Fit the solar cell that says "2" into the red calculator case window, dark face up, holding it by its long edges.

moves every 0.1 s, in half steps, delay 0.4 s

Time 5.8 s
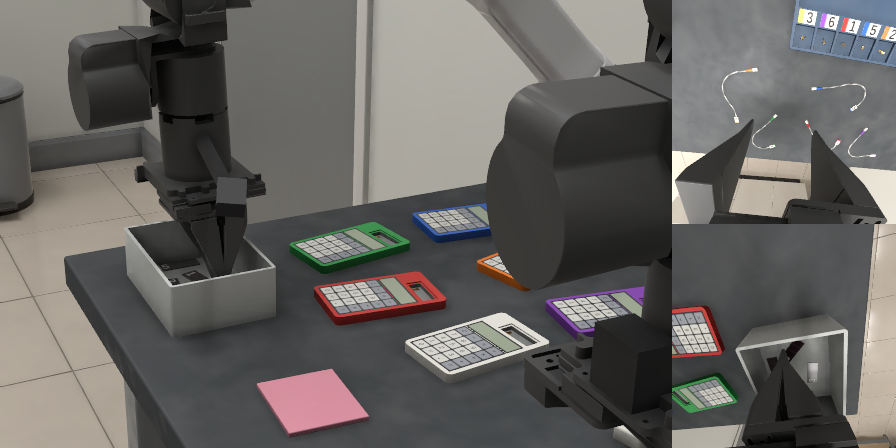C524 R477609458505600502411505454000 L549586353499600502538502408075

R491446500494512507500
R489444501492512511500
R491452500491510513500
R495460503489508514512
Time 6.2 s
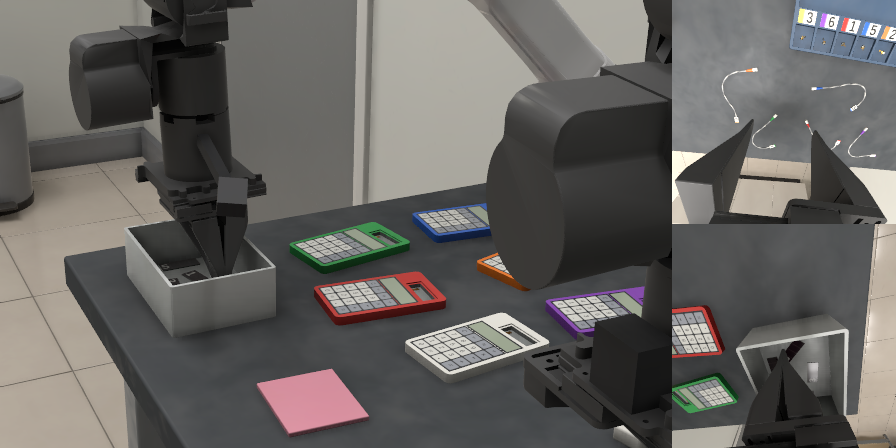C524 R477609458505600502411505454000 L549586353499600502538502408075

R495470503
hold
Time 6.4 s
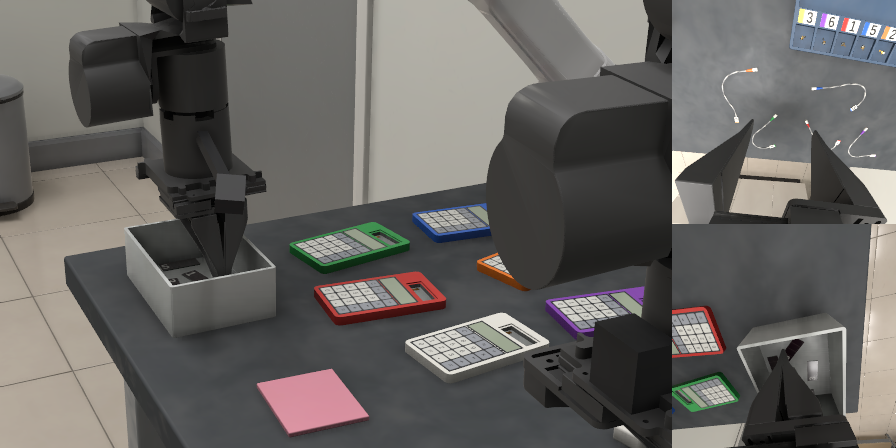C524 R477609458505600502410505456000 L549586353499600502538502408075

hold
R485478496494504510507
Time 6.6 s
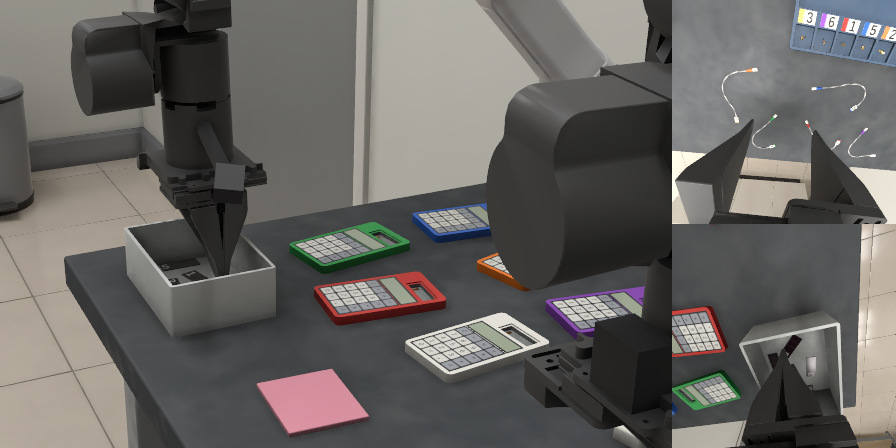C524 R477606458503600501410503457000 L549586353499600502538502408075

R488478497
hold
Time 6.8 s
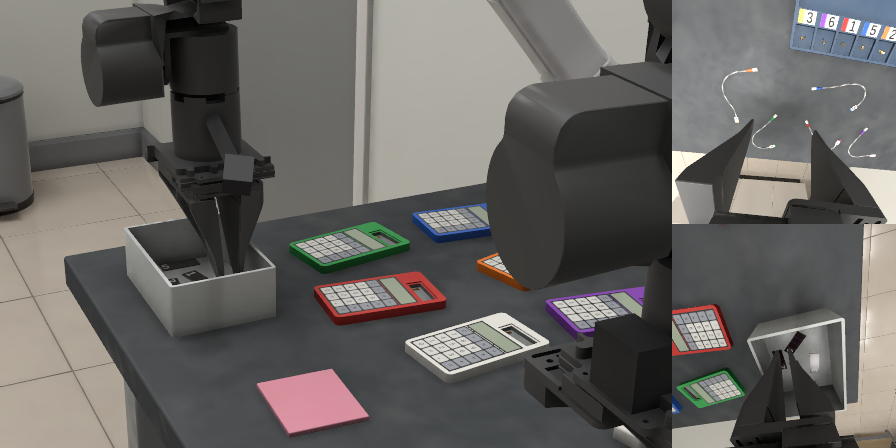C524 R479606459502600501410503457012 L549586353499600502538502408075

hold
hold
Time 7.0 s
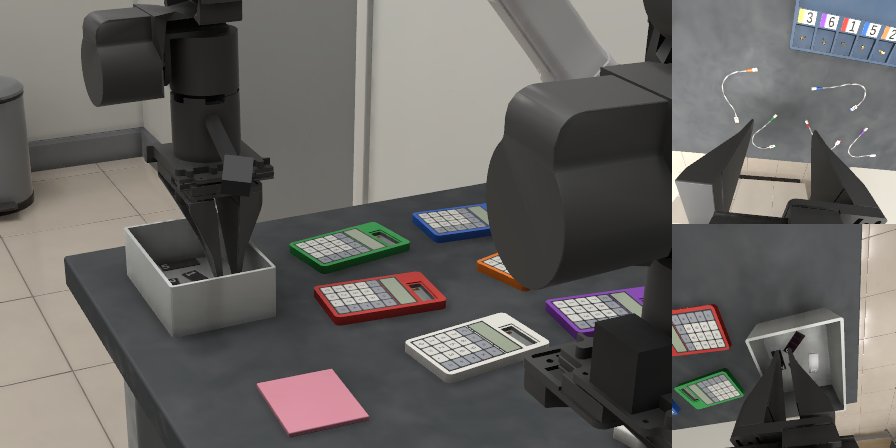C524 R478606458502600501410502457018 L549586353499600502538502408075

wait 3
R488496517502498499481
R488508535508492494500
R483500544508488498500
R482494546506486504500
R494502543
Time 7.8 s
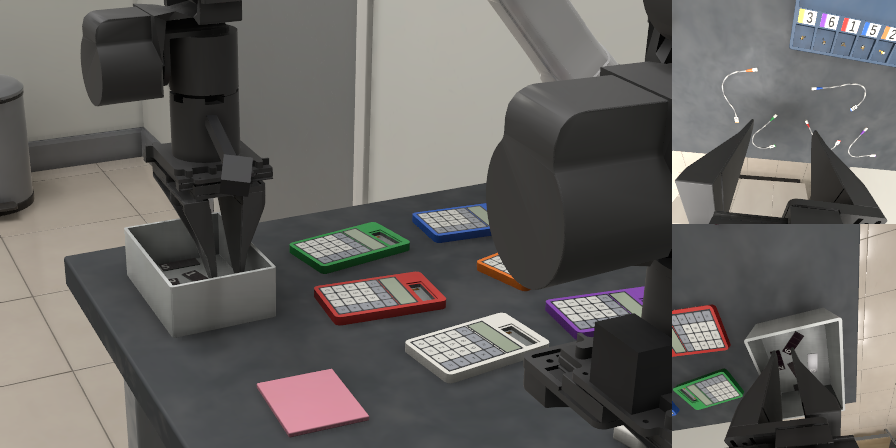C524 R478606458501600500410501457019 L549586353499600502538502408075

R504506536
R509508529
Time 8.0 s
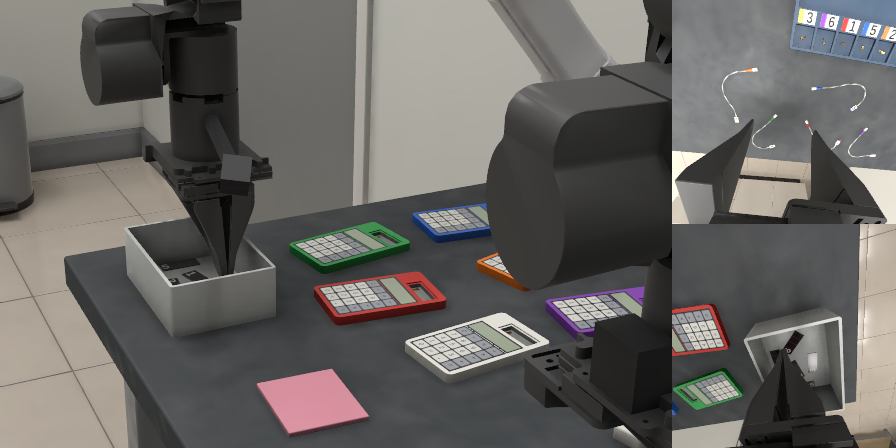C524 R477606459501600501410502457000 L549586353499600502538502408075

hold
hold
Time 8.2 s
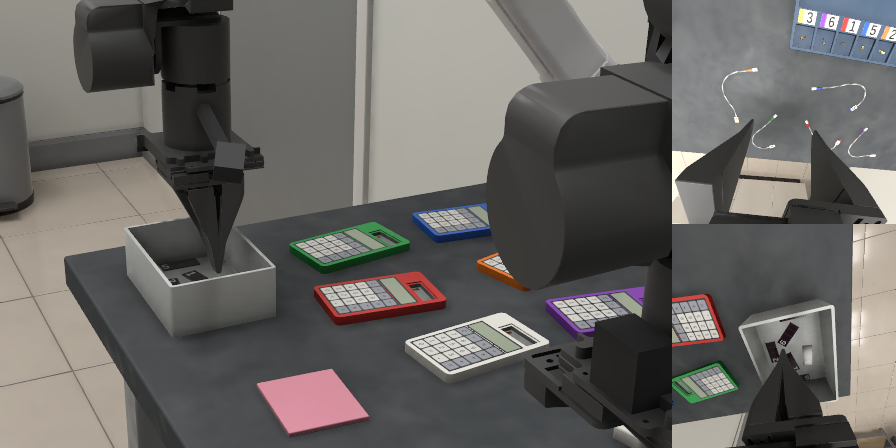C524 R475605461500600501411501455000 L549586353499600502538502408075

hold
hold
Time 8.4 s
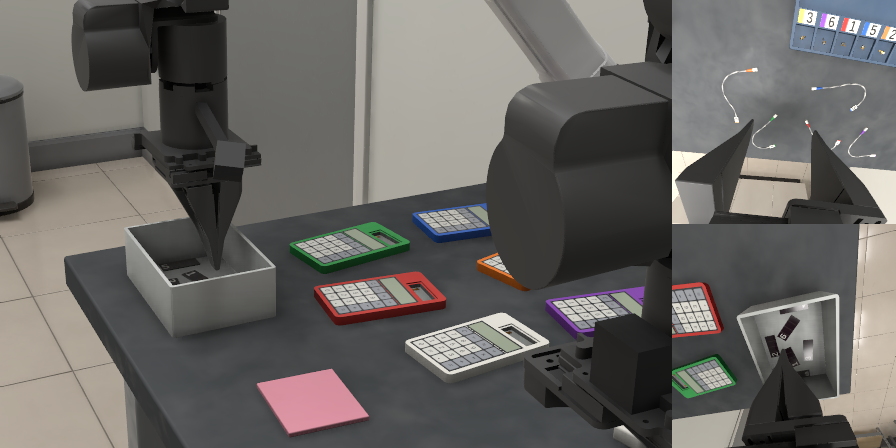C524 R476605464501600502412502453000 L549586353499600502538502408075

hold
hold
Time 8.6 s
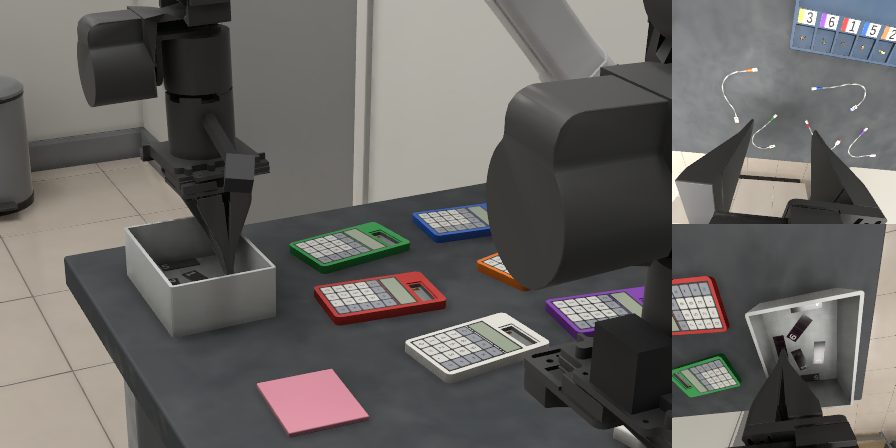C524 R478608465504600503412505453000 L549586353499600502538502408075

R490510511503502505500
R495536513506506499500
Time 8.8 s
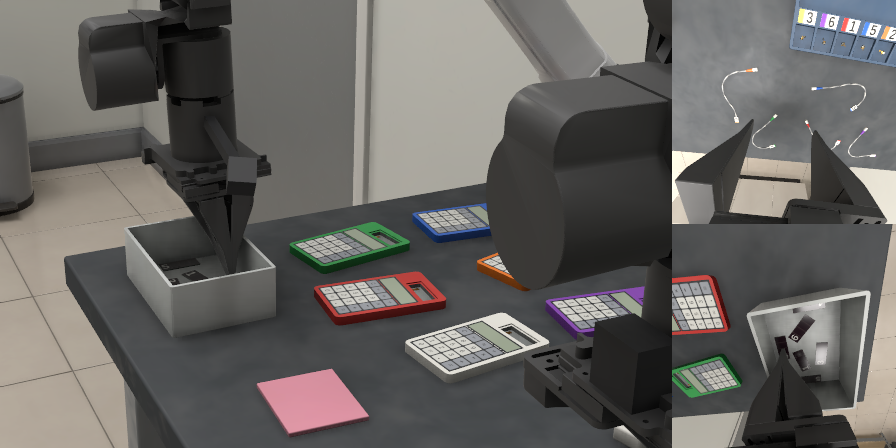C524 R478608465504600503412505452000 L549586353499600502538502408075

R502546510507506497500
R509548505509504496500
R517548507509502491500
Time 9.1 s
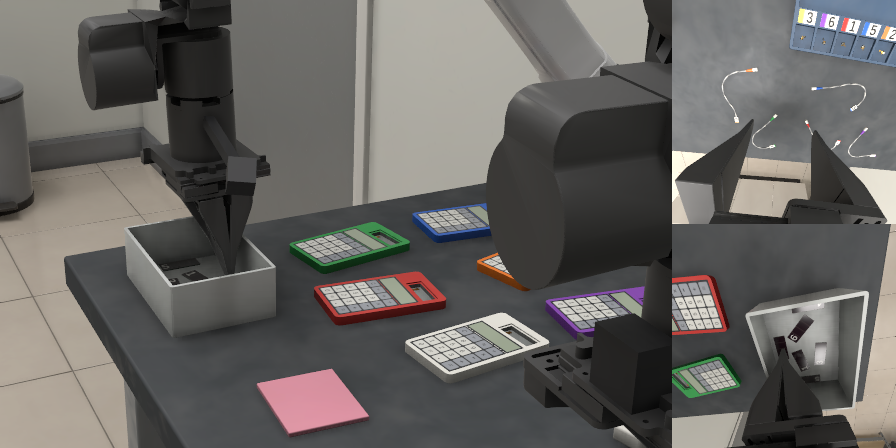C524 R478608465504600503412505452000 L549586353499600502538502408075

R523544511512500488500
R517538507511502490500
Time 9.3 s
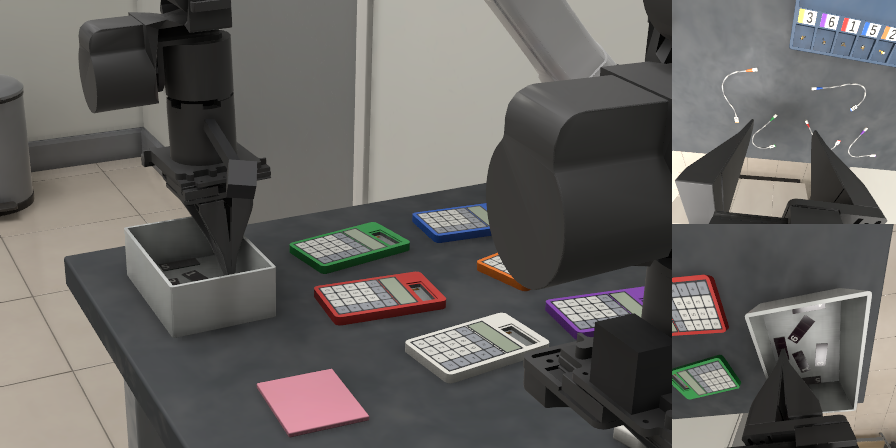C524 R478609465504600503412505452000 L549586353499600502538502408075

R510530498507502492500
R507528483505502491500
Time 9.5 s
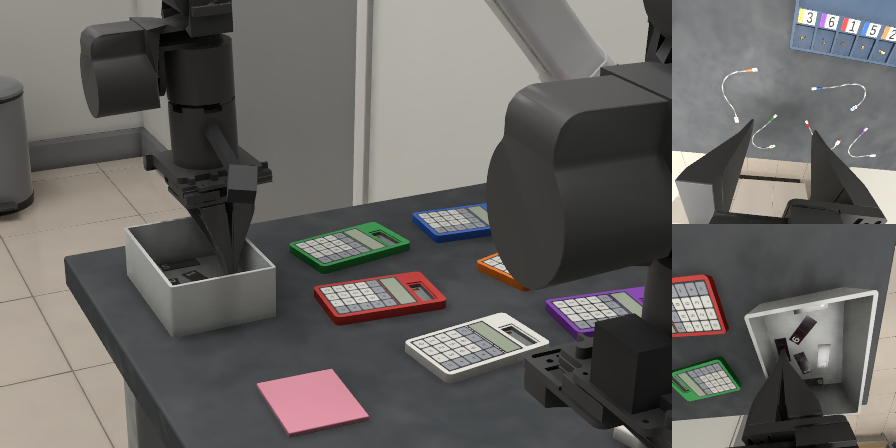C524 R478610465505600504412506453000 L549586353499600502538502408075

R508526470502502490500
R507528459
R508528456
R509528458
R510528464
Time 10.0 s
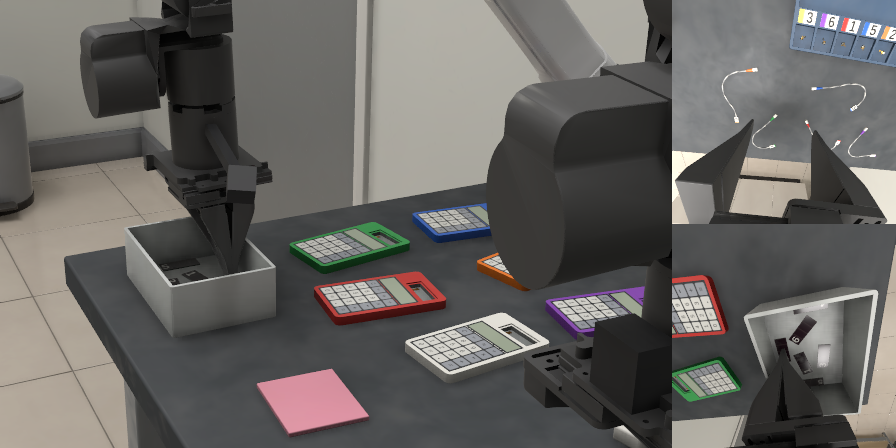C524 R479610465505600504412507453000 L549586353499600502538502408075

R511530472
R512530479
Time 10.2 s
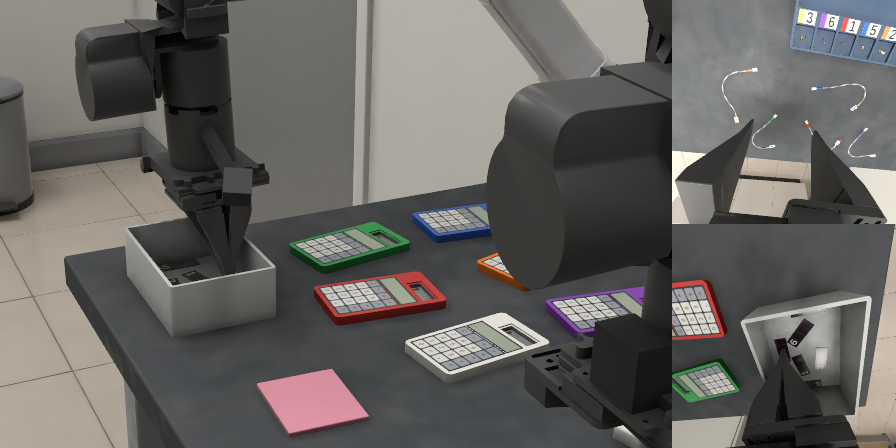C524 R478610463506600504412507453000 L549586353499600502538502408075

hold
hold
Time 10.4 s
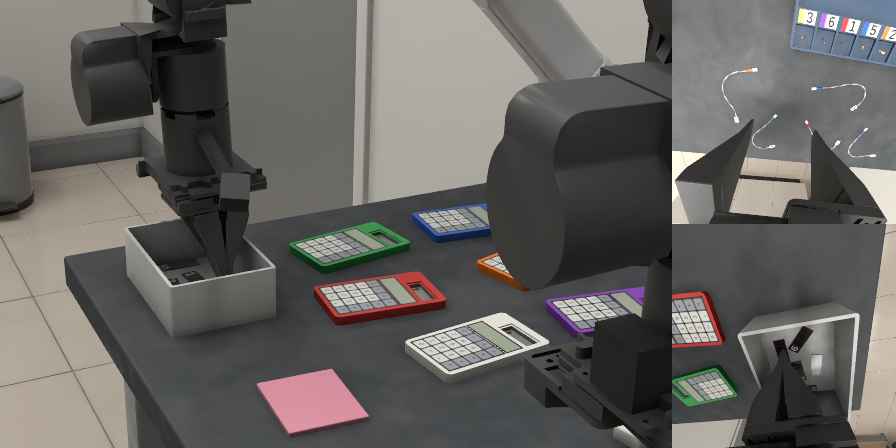C524 R478610460505600504412507453000 L549586353499600502538502408075

hold
R510530484
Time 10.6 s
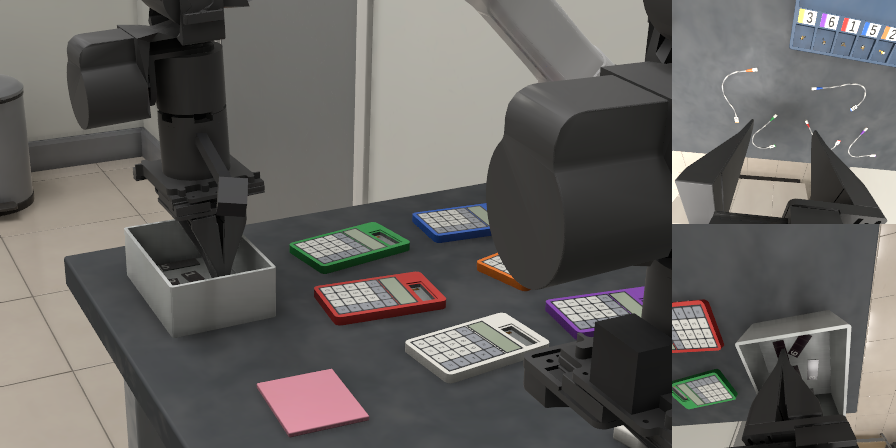C524 R478610458505600504412506453000 L549586353499600502538502408075

R508530479504502489500
R507530477
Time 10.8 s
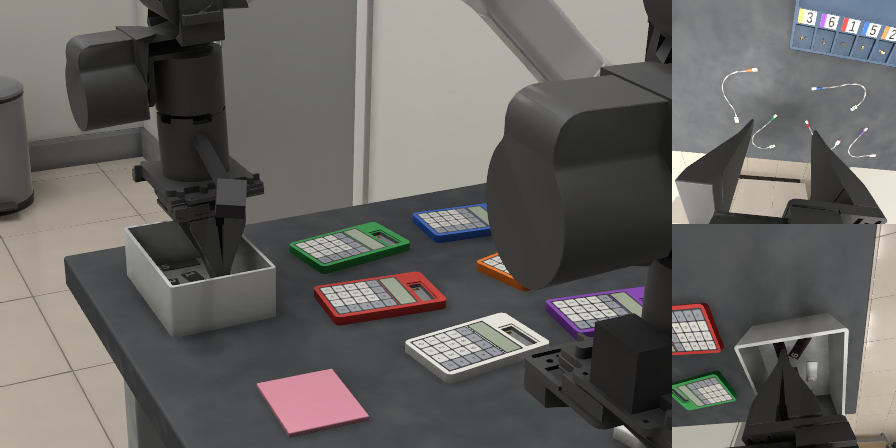C524 R478610457505600504412507453000 L549586353499600502538502408075

R507530477
hold
hold
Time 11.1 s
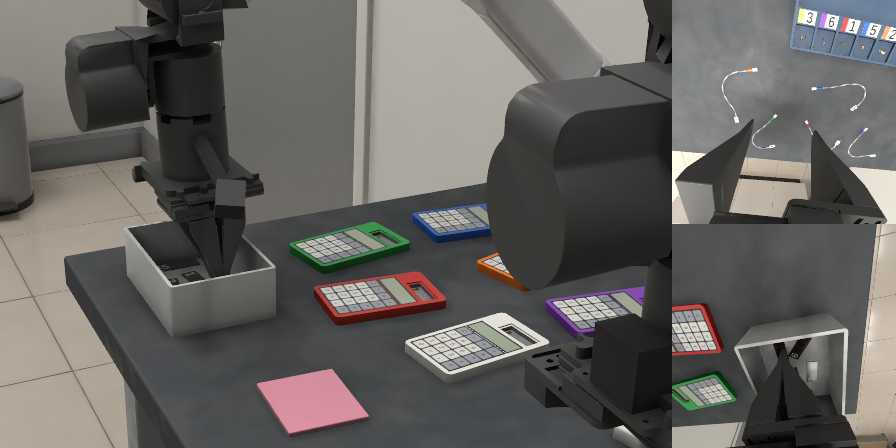C524 R478610457506600504412507453000 L549586353499600502538502408075

hold
hold
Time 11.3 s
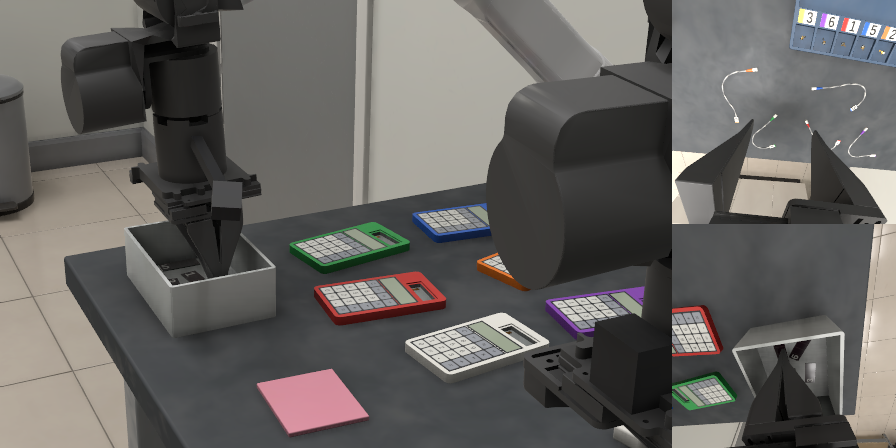C524 R477610456506600504412507453000 L549586353499600502538502408075

hold
R505512497497498499500
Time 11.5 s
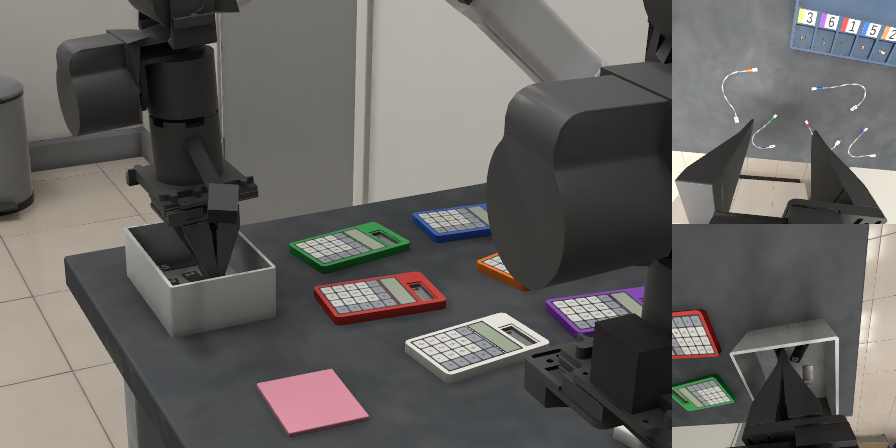C524 R477610455506600505412508453000 L549586353499600502538502408075

R501496506494496505500
R502494510492496506500
R506492513
R509494509
hold
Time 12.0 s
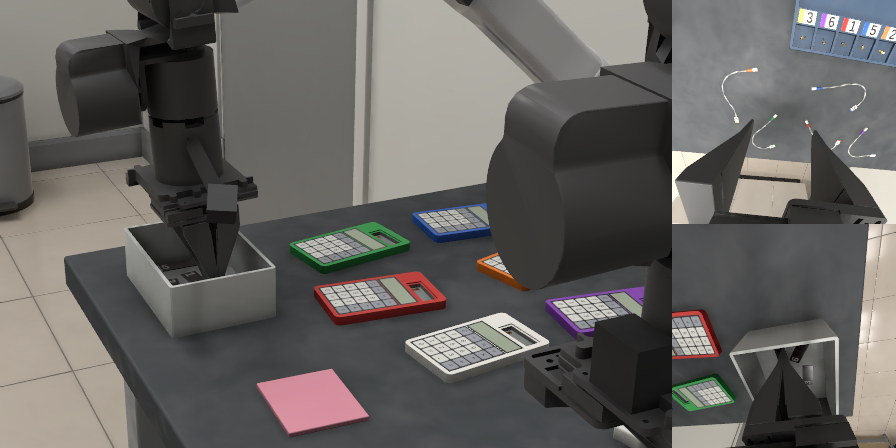C524 R477610456507600505412508454000 L549586353499600502538502408075

hold
hold
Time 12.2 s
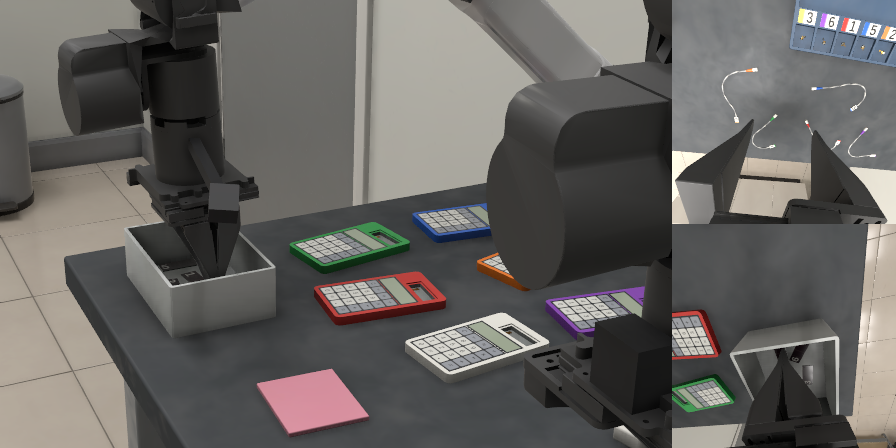C524 R477610456505600504412506453000 L549586353499600502538502408075

hold
R507494510
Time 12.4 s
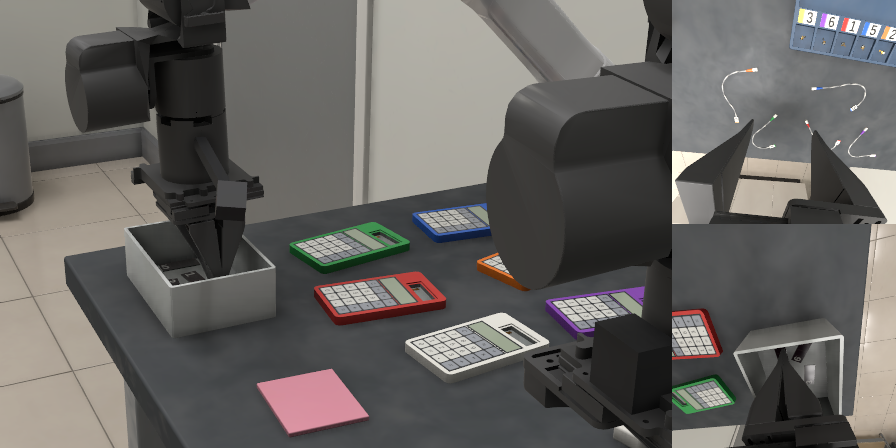C524 R477610457504600503412505453000 L549586353499600502538502408075

R508494512
R509494514
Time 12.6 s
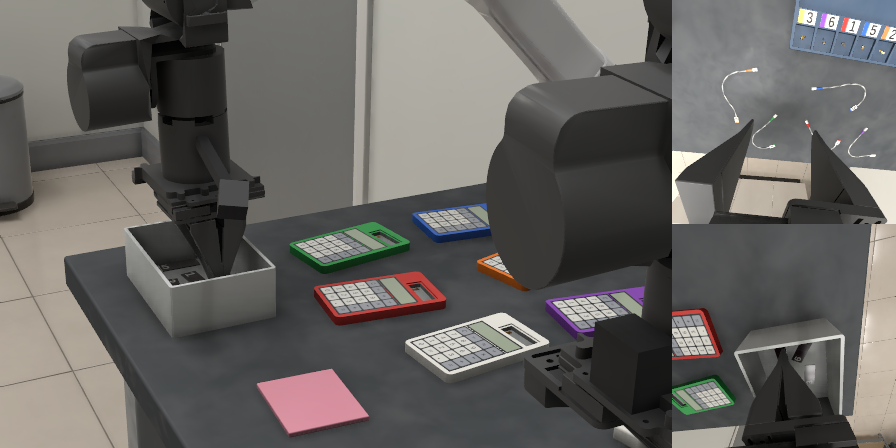C524 R477610456503600502412504453000 L549586353499600502538502408075

hold
hold
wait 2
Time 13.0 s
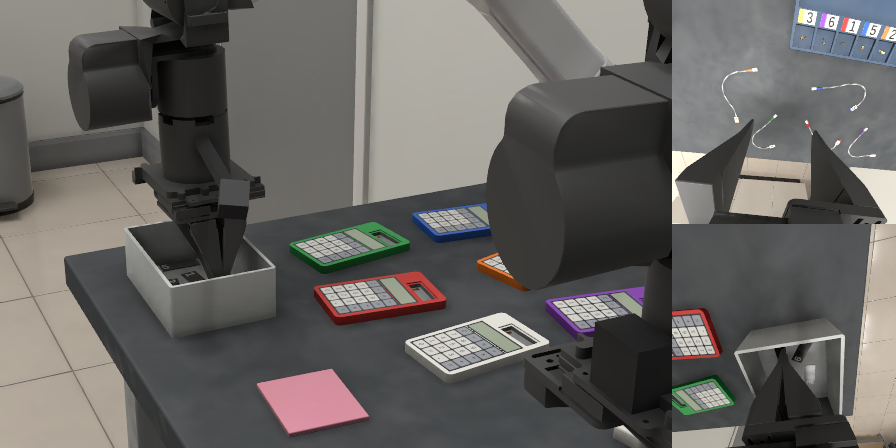C524 R477610457503600502412504453000 L549586353499600502538502408075

R509498500502502495500
R511496490503502492500
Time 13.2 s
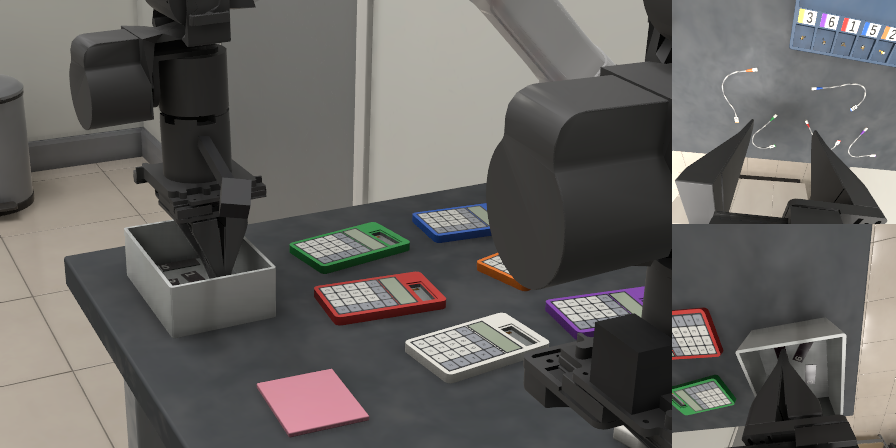C524 R477610457503600502412504452000 L549586353499600502538502408075

R504478494493500494500
R496458500479498499512
R495462504471496499500
R498466505465494497517
hold
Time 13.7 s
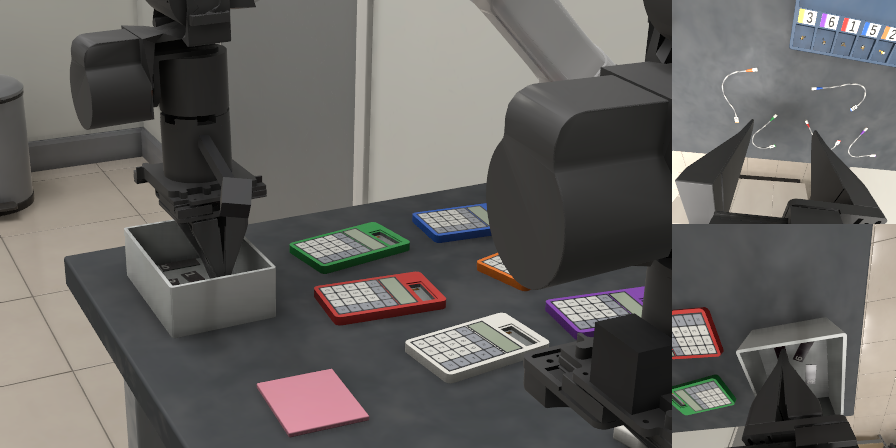C524 R477610457503600501412504452000 L549586353499600502538502408075

R495466494475494503500
hold
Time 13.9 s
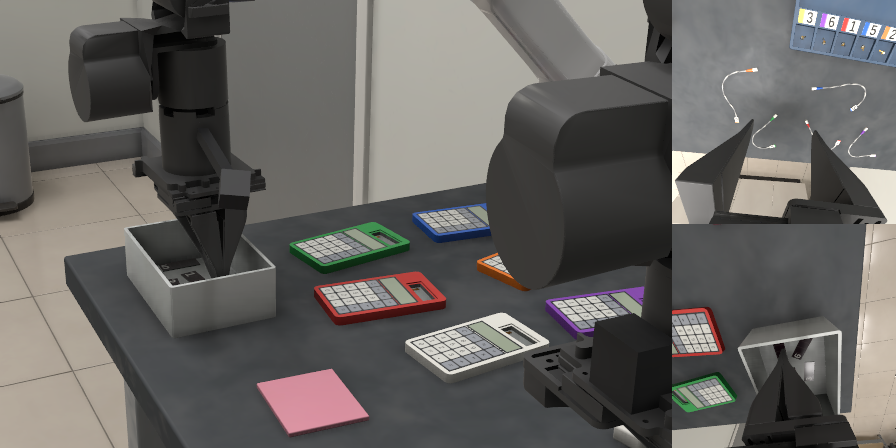C524 R477608456504600500412503452002 L549586353499600502538502408075

hold
hold
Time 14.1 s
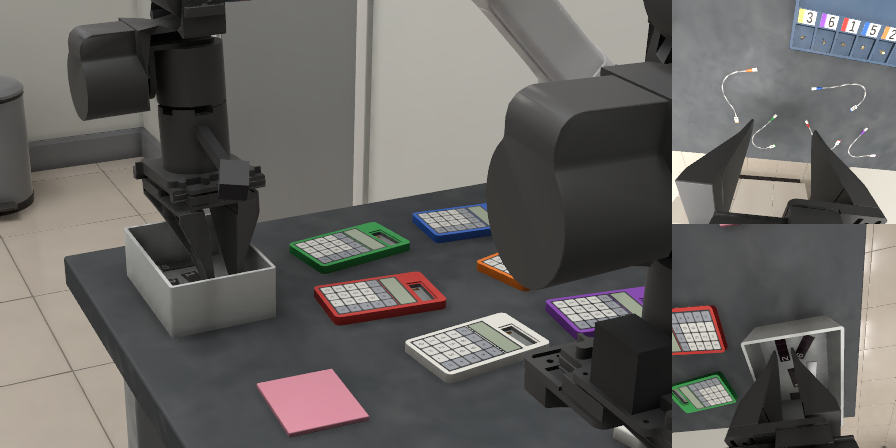C524 R478608458507600495412504452019 L549586353499600502538502408075

hold
hold
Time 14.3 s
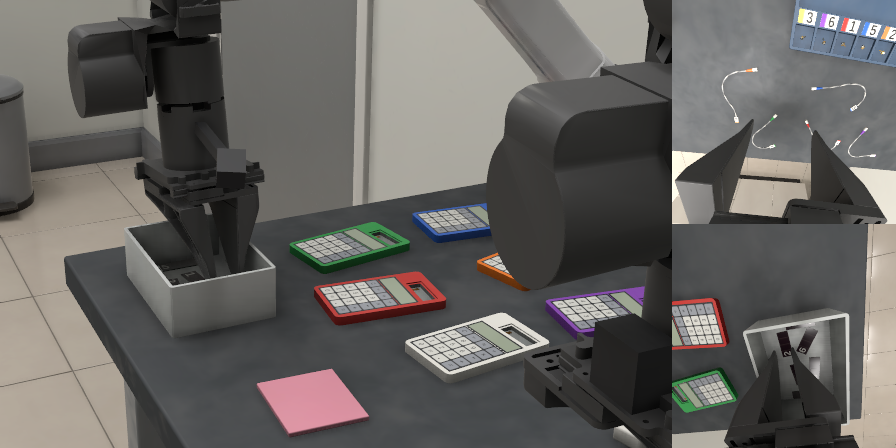C524 R478608459509599491412503452019 L549586353499600502538502408075

hold
R496478486506496517500
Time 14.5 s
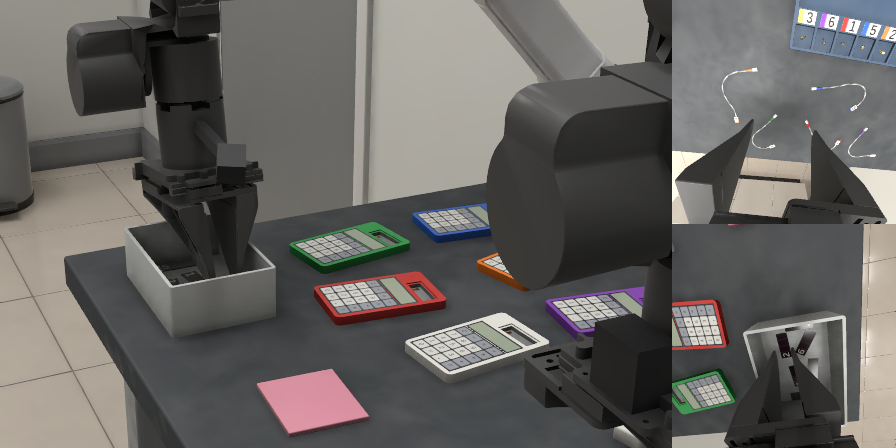C524 R478607458509599489413502451019 L549586353499600502538502408075

R497484484521496525500
R495486485522496527500
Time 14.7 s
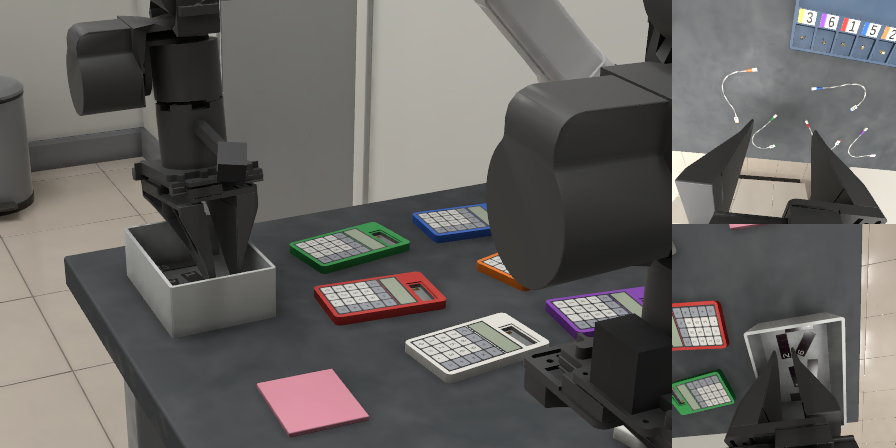C524 R478607458509599488413502451019 L549586353499600502538502408075

R496484486518498525500
hold
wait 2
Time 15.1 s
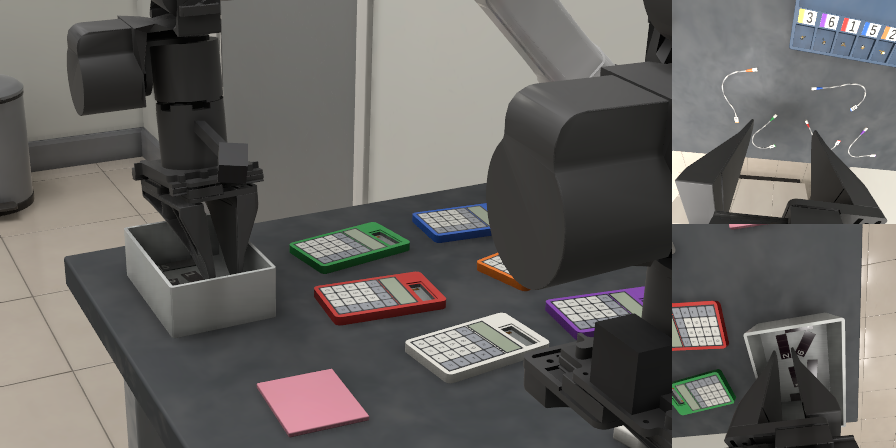C524 R478608457508599490414502450019 L549586353499600502538502408075

R484476503
hold
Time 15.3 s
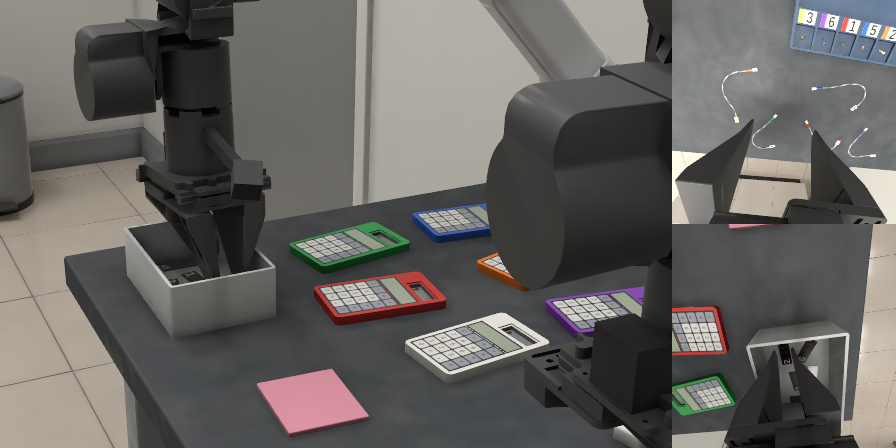C524 R479608455504600496415501447019 L549586353499600502538502408075

hold
R487496515507504506500
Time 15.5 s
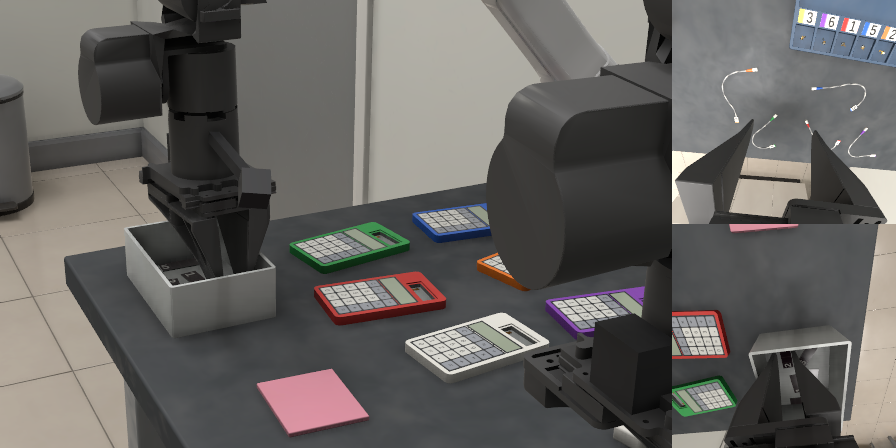C524 R479609455502600498415501448019 L549586353499600502538502408075

R490514525511506499500
R491518527513506498500
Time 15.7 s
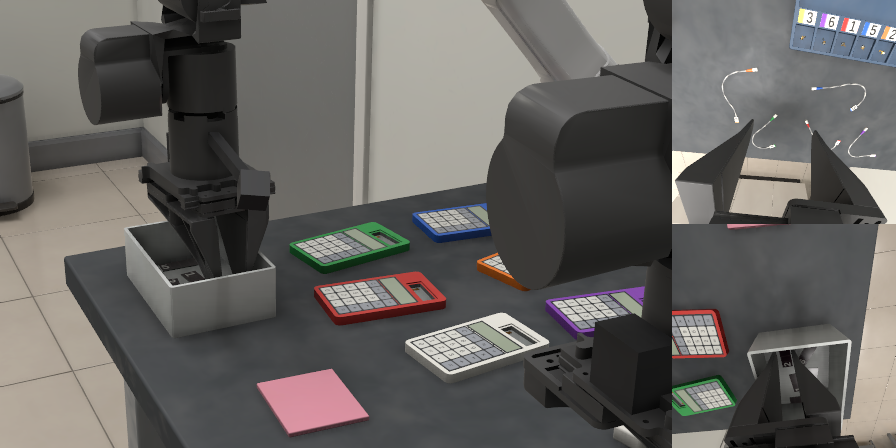C524 R479609456502600499415501448019 L549586353499600502538502408075

hold
hold
hold
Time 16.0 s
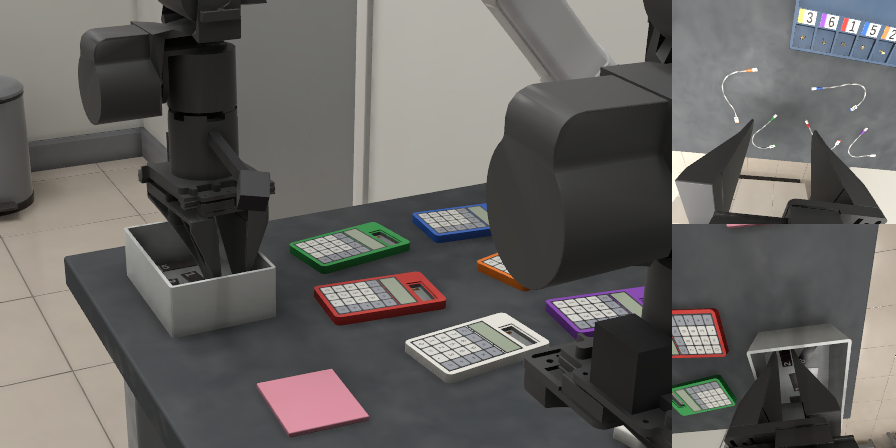C524 R479609456502600499415501448019 L549586353499600502538502408075

hold
hold
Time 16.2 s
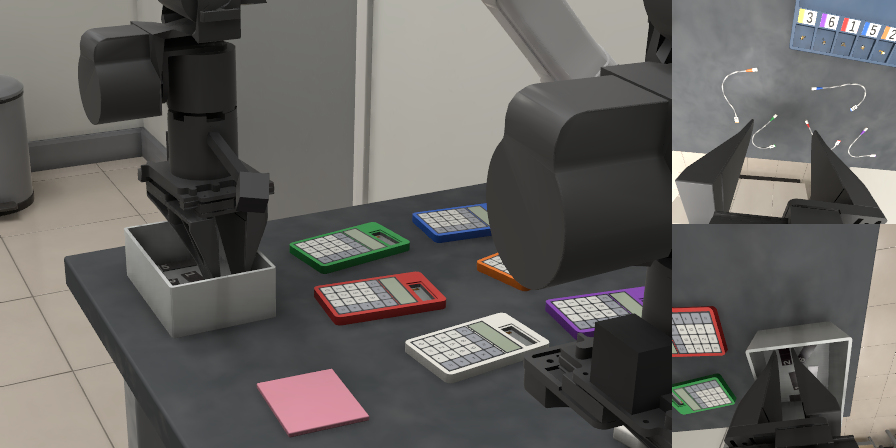C524 R479609457502600501414502448019 L549586353499600502538502408075

hold
R495524513
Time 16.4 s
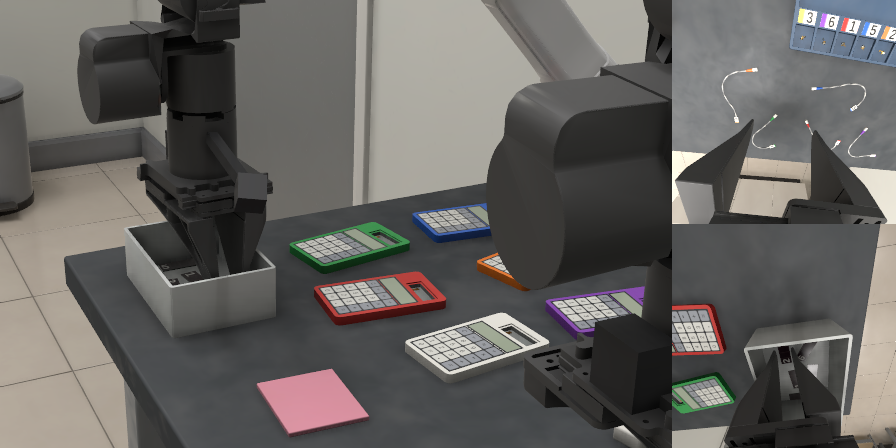C524 R478609457501600501414502449019 L549586353499600502538502408075

R494534516
R494538516
R496540515
R495540513
R495538513
R501546517506504495500
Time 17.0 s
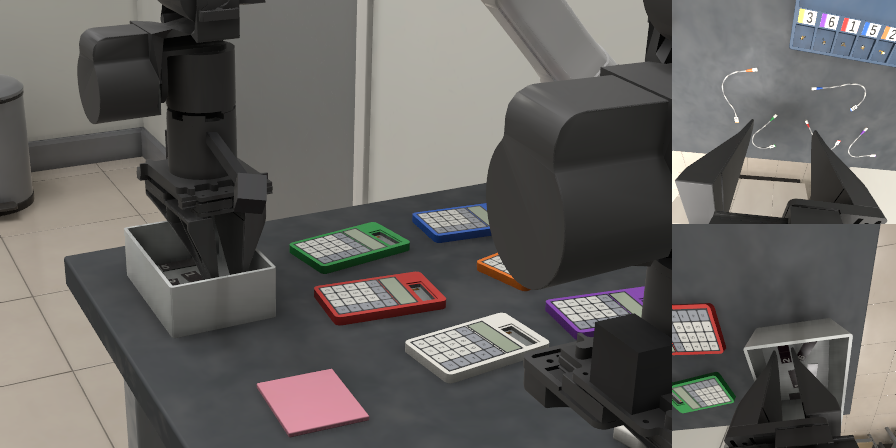C524 R478609457501600501414502449019 L549586353499600502538502408075

R507554519508504494500
R509556520509504491500
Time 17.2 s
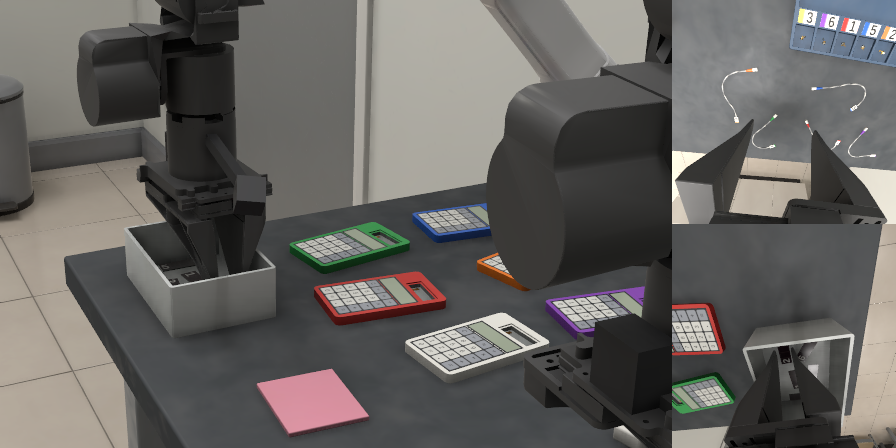C524 R478610458501600502414502449019 L549586353499600502538502408075

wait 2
R507554519510504493497
hold
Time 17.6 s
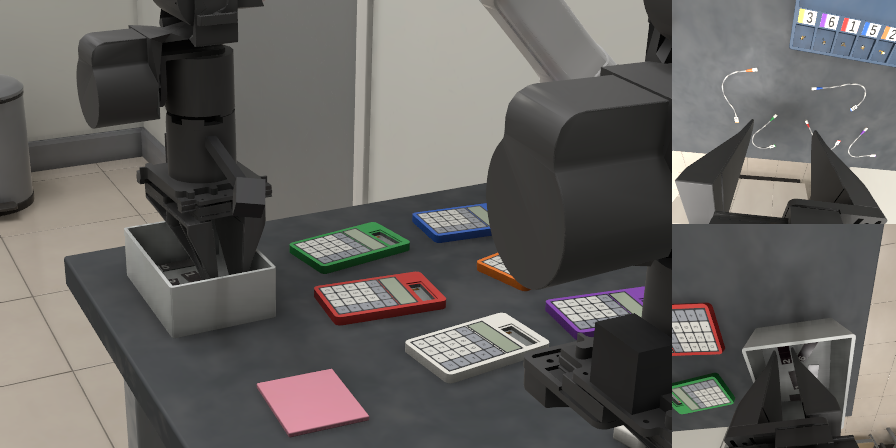C524 R478610458502600502414502449019 L549586353499600502538502408075

hold
R507554519510504493497
hold
R509554520509504491497
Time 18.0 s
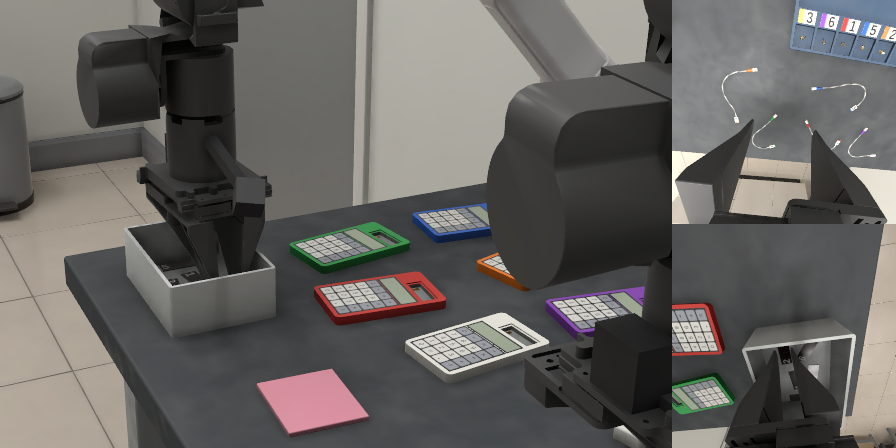C524 R478610458502600502414502449016 L549586353499600502538502408075

hold
hold
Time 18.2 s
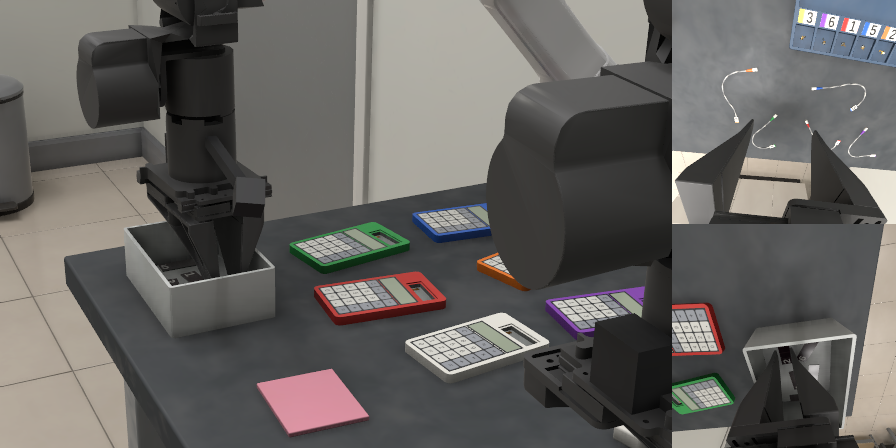C524 R478610458502600502414502449014 L549586353499600502538502408075

R509554520509504491496
R509554520509504491509
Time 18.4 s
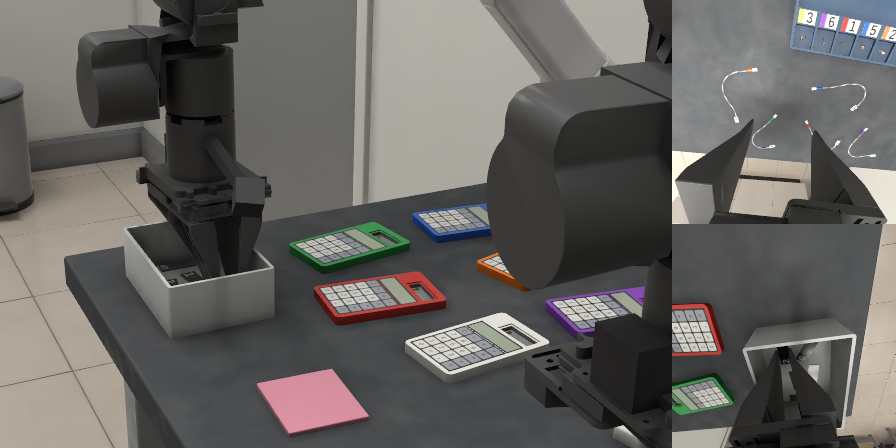C524 R478610458501600501414502449013 L549586353499600502538502408075

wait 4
R513550518523502498500
R517544516539500503500
R517542516553498513500
R514540520564498518500
R513540523568498523500
R511540523566500522500
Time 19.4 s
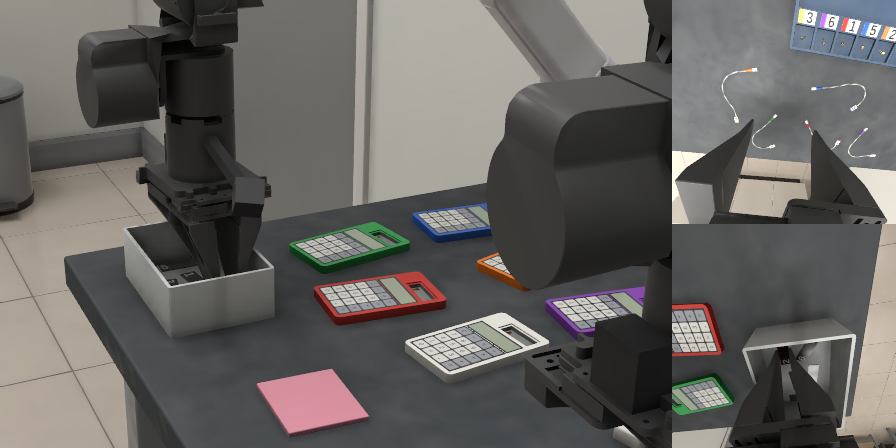C524 R478610457501600501414502449013 L549586353499600502538502408075

R511542523552500515500
R511544523539502508500
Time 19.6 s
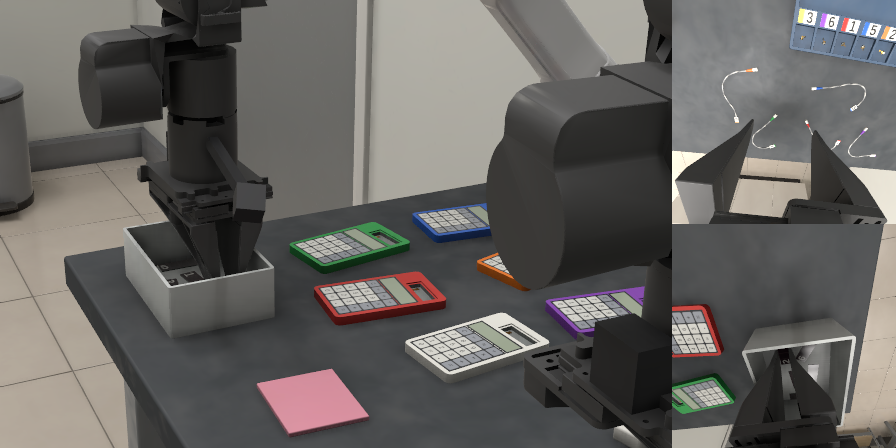C524 R478610457498600507414502449013 L549586353499600502538502408075

hold
hold
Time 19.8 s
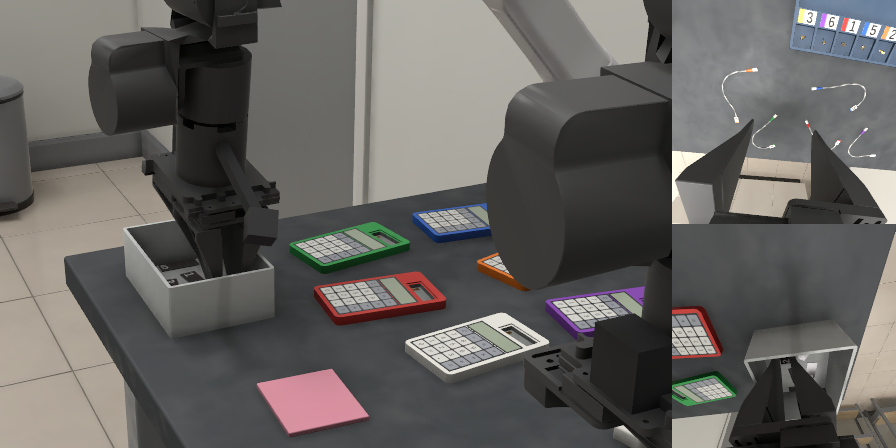C524 R478610457491598519415503448013 L549586353499600502538502408075

R504498509505500496500
R499458498493498499500
